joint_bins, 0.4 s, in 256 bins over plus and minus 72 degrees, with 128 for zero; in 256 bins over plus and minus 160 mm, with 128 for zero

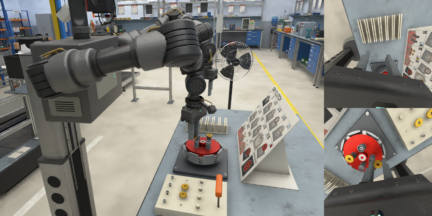R joints 105 4 -112 101 -67 12 37, 478 -37 143, -1 0 -100, -51 -86 1, 23. L joints 119 34 -120 106 -71 19 43, 520 277 222, 0 0 -100, 90 -43 0, 46. Torso joints 816. Base. Camera 493 -869 575, -15 92 -36, 99 15 -2

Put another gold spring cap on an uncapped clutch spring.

127 116 128 111 127 133 124 1 128 128 128 128 128 128 128 106 128 128 128 128
